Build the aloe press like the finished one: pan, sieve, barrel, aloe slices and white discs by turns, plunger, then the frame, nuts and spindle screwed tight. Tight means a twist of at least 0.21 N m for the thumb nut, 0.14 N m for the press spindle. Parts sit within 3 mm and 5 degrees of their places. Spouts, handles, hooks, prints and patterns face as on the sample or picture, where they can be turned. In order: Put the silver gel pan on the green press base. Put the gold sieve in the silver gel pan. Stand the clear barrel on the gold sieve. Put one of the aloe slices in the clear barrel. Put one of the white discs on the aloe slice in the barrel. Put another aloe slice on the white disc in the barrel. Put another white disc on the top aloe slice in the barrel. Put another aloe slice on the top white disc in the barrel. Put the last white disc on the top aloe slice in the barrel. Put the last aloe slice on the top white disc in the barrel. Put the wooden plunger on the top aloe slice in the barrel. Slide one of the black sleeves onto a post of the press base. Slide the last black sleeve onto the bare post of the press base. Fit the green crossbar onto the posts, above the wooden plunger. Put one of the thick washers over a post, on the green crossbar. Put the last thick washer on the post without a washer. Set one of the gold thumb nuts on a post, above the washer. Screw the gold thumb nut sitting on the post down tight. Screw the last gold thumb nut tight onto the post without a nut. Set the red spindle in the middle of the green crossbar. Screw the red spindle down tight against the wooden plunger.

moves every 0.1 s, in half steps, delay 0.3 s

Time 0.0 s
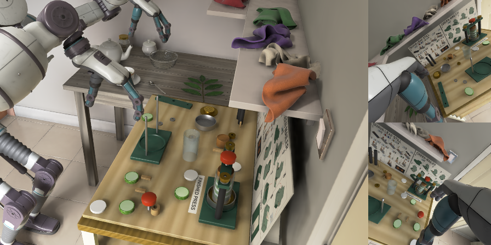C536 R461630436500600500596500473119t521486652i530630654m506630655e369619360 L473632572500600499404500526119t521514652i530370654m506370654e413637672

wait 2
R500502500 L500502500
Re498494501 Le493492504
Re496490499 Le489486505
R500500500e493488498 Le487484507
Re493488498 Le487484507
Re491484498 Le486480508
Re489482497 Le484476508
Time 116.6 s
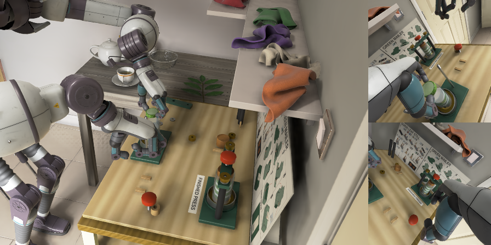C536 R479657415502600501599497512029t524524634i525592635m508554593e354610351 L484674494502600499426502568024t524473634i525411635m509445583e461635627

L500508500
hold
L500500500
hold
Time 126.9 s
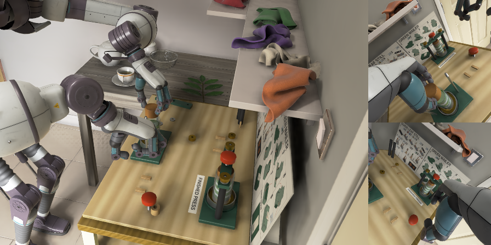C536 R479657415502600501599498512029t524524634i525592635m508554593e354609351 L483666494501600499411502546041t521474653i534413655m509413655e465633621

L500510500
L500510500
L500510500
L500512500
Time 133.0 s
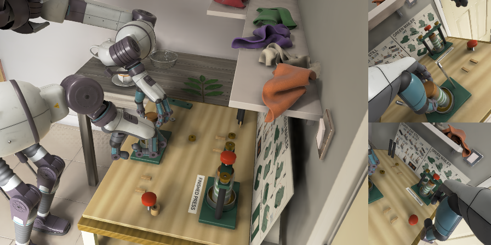C536 R479657415502600501599498512029t524524634i525592635m508554593e354609351 L483678494501600499411502546052t521478653i534407655m509407654e462639622

hold
L500500500
hold
hold
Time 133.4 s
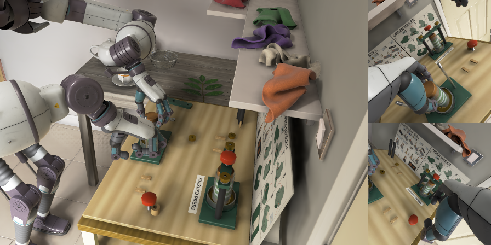C536 R479657415502600501599498512029t524524634i525592635m508554593e354609351 L483679493501600499411502546052t521478653i534407655m509407654e462639622

Lt500493499i500504499m500503499
Lt501500500i500501500m500501500
Lt500501500i500499500m500499500
hold
Lt499500500i500499500m500499500
Lt500501500i500499500m500499500
Lt500504500i500495500m500495500
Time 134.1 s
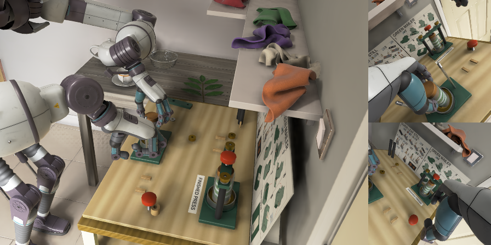C536 R479657415502600501599498512029t524524634i525592635m508554593e354609351 L483679493501600499411502546054t521480653i534406655m509406655e462639622

Li500496500m500496500
Lt500502500
hold
L500492500t500499500
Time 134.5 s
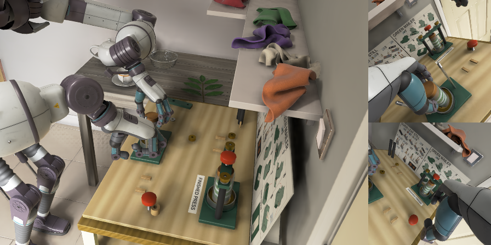C536 R479657415502600501599498512029t524524634i525592635m508554593e354609351 L483679493501600499411502546058t521482653i534404655m509403655e462639622

L500478500
L500464500
L502458502e510474498
L505466503
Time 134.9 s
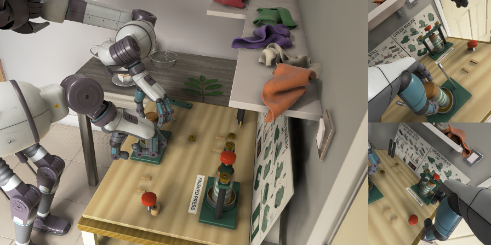C536 R479657415502600501599498512029t524524634i525592635m508554593e354609351 L483677494501600499411502546062t521484653i534401655m509401655e462639622

L502482502
hold
hold
L513492505500498498500t500498500i499502500m500502500
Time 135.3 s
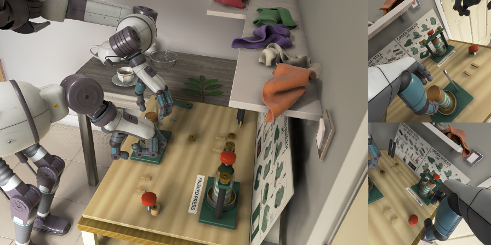C536 R479657415502600501599497512029t524524634i525592635m508554593e354609351 L484670494502600499411502546062t521483653i534401655m509401655e464635622

L529480512t500495500i499505500m500506500
L554472521499494496500t500491500i500509500m500509500
L574470528497492495500t500489500i500510500m500510500
L586474536496492493500t500490500i500505500m500505500e490478529
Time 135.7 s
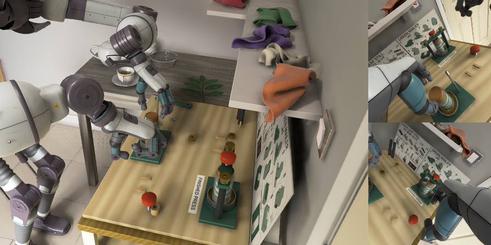C536 R479657415502600501599498512029t524524634i525592635m508554593e354609351 L486668495502600499411503546060t521482653i534402655m509402655e464634622

L591478541496490493500t500498500i500505500m500505500e490478529
L592486543498490492500t500498500e488486527
L590492545498490492500t500499500i500501500m500502500e487492525
L591494547496490493500t501494499i500503499m500503499e487494525
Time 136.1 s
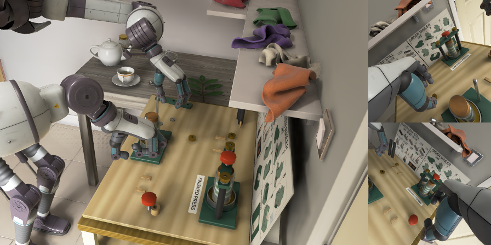C536 R479657415502600501599497512029t524524634i525592635m508554593e354609351 L502662501506600497409507540038t521471653i533412655m509412655e462630627

L587500548496490493500t500499500i500501500m500501500e487498523
L588502552498490490500t500498500i500502500m500502500e486498522
L586506552498490490500t500501500i500499500m500499500e488500519
L584510555498490492500t500501500i500499500e489502517
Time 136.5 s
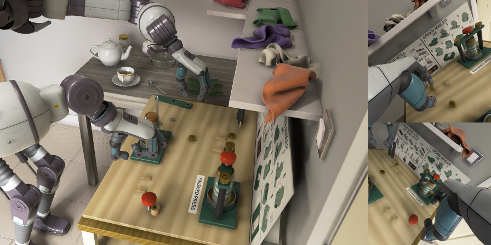C536 R479657415502600501599498512029t524524634i525592635m508554593e354609351 L522660511511599496406512533032t522468653i534416654m509416654e460628632

L585510557498490492500e489502515
L583512557498490490500e490502512
L581516558498490490500
L581518560498490492500
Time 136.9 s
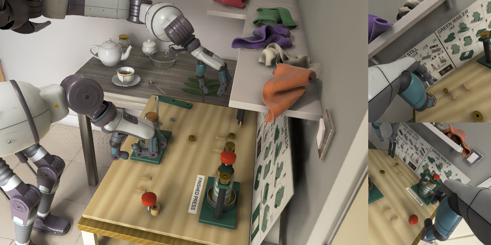C536 R479657415502600501599497512029t524524634i525592635m508554593e354610351 L542662523517598496405517526033t522468653i534415654m509415654e458627636

L579516560498490492500
L574518557498492492500
L565518551500492492500e498502502
L550512538500494492500
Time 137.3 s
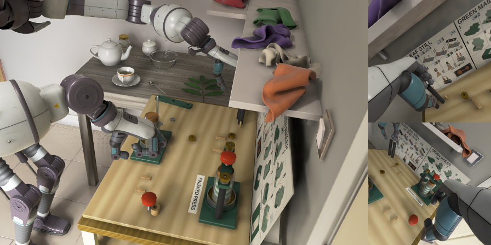C536 R479657415502600501599497512029t524524634i525592635m508554593e354609351 L560664536522597496404523519033t522469653i534415654m509415654e456628638

L532508526499496494500
L515506513
hold
hold
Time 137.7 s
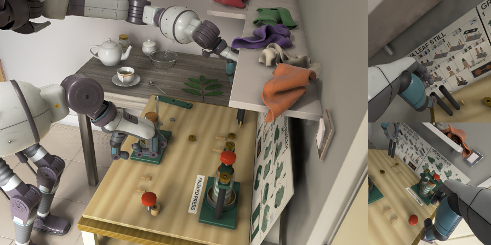C536 R479657415502600501599498512029t524524634i525592635m508554593e354610351 L573668546527596496405527514033t522469653i534415654m509415654e456629638

hold
L500514498500498500500
L498528498
L498542498
L500546500
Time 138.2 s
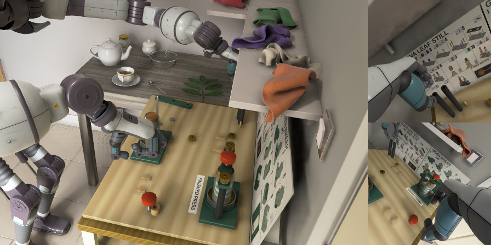C536 R479657415502600501599497512029t524524634i525592635m508554593e354610351 L574668547528596496405528513033t522469653i534415654m509415654e456629638

L500546500
L500534500
L500518498
Le500496500
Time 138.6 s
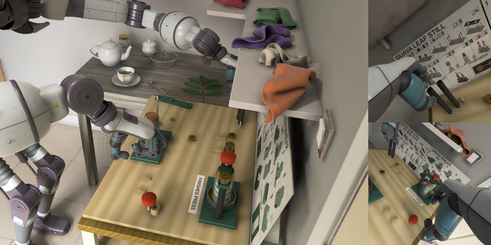C536 R479657415502600501599498512029t524524634i525592635m508554593e354610351 L574676547528596496405528512033t522469653i534415654m509415654e455633638

hold
hold
Lt500499500i500501500m500501500
Lt500496500i500504500m500505500
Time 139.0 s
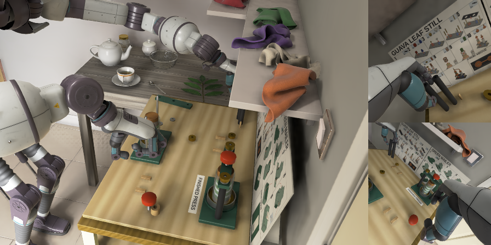C536 R479657415502600501599498512029t524524634i525592635m508554593e354609351 L574681546528596496405528512033t522469653i534415654m509415654e454635637

L500500500
Lt500497500i500504500m500505500
Lt500497500i500504500m500505500
Li500504500m500505500
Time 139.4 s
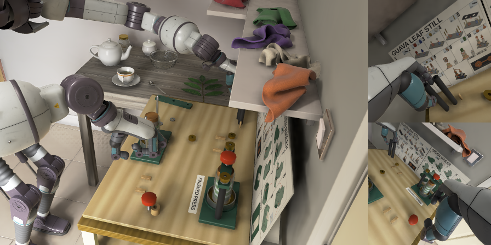C536 R479657415502600501599498512029t524524634i525592635m508554593e354609351 L574681546528596496405528512030t522467653i534417654m509417654e454635637

Lt500497500i500505500m500505500
Lt500497500i500505500m500505500
Lt500497500i500505500m500505500
Lt499501500i500505500m501500500
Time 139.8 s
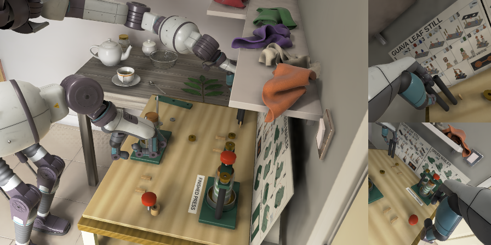C536 R479657415502600501599498512029t524524634i525592635m508554593e354609351 L574681546528596496405528512020t522463653i534422654m509424654e454635637

Lt500498499i500501499m500501499
Lt500492498i499502499m500503498
Lt501488497i499502499m499505498
Lt501491498m500504498
